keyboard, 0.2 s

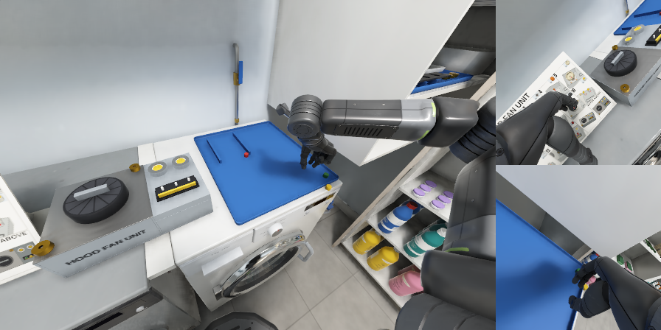R 219 356 408, 0 100 1, 88 0 48, 22, tips 15 28 124, 24 65 126, 6 65 126, -10 40 66, -22 39 60. L -488 240 25, 0 100 0, 25 0 -97, 96, tips 15 12 123, 21 -106 124, 4 -106 125, -13 -107 122, -28 -104 102. Base. Head -20 35. Camera 445, 3 67 74, 100 -5 0

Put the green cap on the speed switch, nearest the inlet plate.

R> d26 f7 w7 e8
